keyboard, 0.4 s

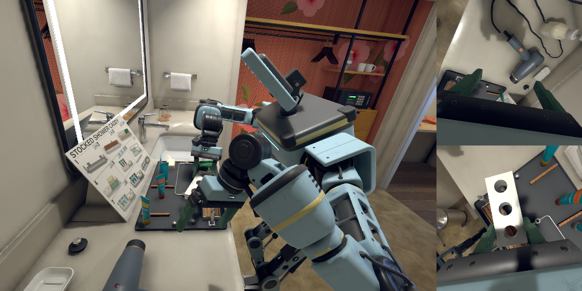R -22 433 657, -8 93 -36, -96 3 28, 58. L -4 359 350, -41 91 -6, -78 -38 -49, 110. Base. Camera 567, 3 41 91, 100 -8 0

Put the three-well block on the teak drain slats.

R> d33 f40 w14 k5 q19 j2 x12
